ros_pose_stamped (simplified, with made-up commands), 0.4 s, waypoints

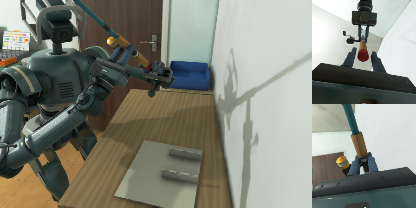R 474 -89 528, 10 74 67, 99 -3 -11, 21. L 470 37 437, 5 -84 55, 100 7 1, 43. Base. Camera 932 -688 699, -45 78 -44, 86 51 3
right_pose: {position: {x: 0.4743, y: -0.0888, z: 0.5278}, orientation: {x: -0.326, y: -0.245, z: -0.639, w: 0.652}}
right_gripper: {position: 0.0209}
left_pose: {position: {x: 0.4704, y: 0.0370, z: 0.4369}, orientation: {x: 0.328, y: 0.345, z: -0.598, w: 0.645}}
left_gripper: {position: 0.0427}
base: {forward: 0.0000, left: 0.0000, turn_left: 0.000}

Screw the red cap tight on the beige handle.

right_pose: {position: {x: 0.4738, y: -0.0886, z: 0.5283}, orientation: {x: -0.327, y: -0.247, z: -0.638, w: 0.652}}
right_gripper: {position: 0.0000}
left_pose: {position: {x: 0.4704, y: 0.0368, z: 0.4371}, orientation: {x: 0.150, y: 0.451, z: -0.817, w: 0.325}}
base: {forward: -0.0004, left: -0.0004, turn_left: 0.000}
